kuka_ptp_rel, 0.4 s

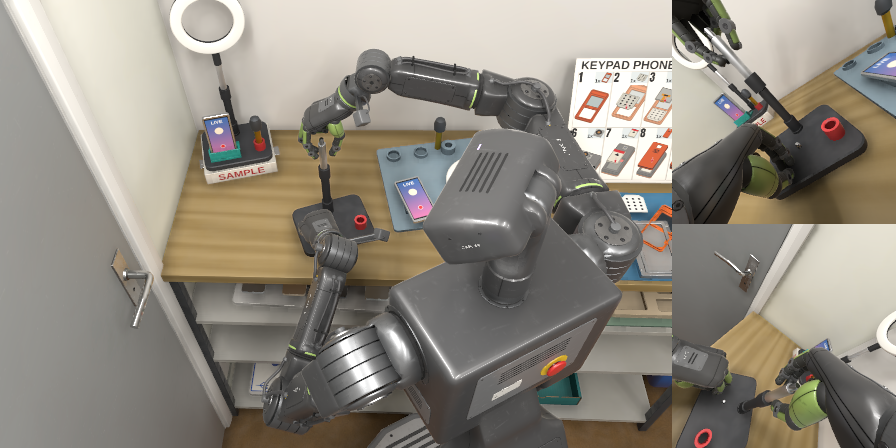R joints 94 18 -82 74 94 -63 -5, 562 28 214, 0 0 -100, 50 87 0, 20, tips 15 29 124, 24 64 126, 6 65 126, -10 40 62, -21 39 57. L joints 19 18 -37 120 -3 -78 36, 481 79 32, 29 -4 -95, -95 13 -30, 1, tips 15 -40 123, 24 -56 125, 6 -56 125, -10 -40 66, -22 -39 60. Torso joints 452. Base. Camera -313 385 1148, 57 -24 -78, -45 -89 -5

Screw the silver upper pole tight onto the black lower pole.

R: PTP_REL {A1 -3.45, A2 -11.05, A3 10.17, A4 -25.32, A5 11.35, A6 -19.71, A7 -47.19}
R: GRIP(9.8)
R: SET_thumb({thumb_x 0.1, thumb_y 3.3, thumb_z 0.2})
R: SET_index({index_x 0.0, index_y -2.6, index_z 0.1})
R: SET_middle({middle_x 0.0, middle_y -1.7, middle_z -0.8})
L: PTP_REL {A1 -0.43, A2 0.09, A3 -0.18, A4 -0.45, A5 -0.38, A6 0.81, A7 0.24}
L: GRIP(22.2)
SET_torso({t1 4.7})
